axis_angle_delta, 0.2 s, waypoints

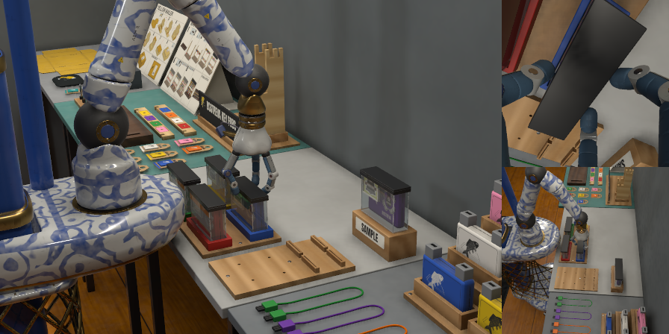R 384 -16 114, -2 5 -100, 100 0 -2, 53, tips 0 -39 147, 25 19 145, -25 19 145. Base. Camera -230 -1540 780, 35 87 -35, 92 -39 -4

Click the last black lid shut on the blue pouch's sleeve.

position: 0.0 0.0 0.2; gripper: 7.3; thumb: 0.0 -0.8 0.0; index: 1.2 0.4 0.1; middle: -1.1 0.4 0.1
base: 0.0 0.0 0.0
